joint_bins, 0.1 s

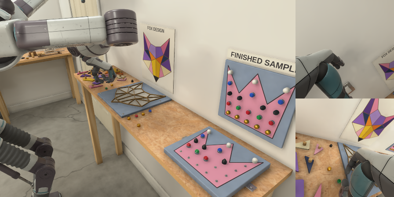R joints 124 29 -111 137 54 -102 139, 523 -39 882, 0 0 -100, 88 -48 1, 7, tips 24 39 133, 26 78 135, 9 55 93. L joints 149 46 -72 133 73 -102 80, 561 93 1345, 36 3 -93, -93 1 -36, 119, tips 22 14 152, 30 -130 154, 6 -130 154. Torso joints 409. Base. Camera 249 -1147 1346, 39 80 -46, 89 -45 -3

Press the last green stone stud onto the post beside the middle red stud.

124 126 126 125 124 129 128 14 128 128 128 128 128 128 128 128 128 128 128 128 128 128 128 128 255 128 128 128 128 128 128 128 128 128 128 128 128 128
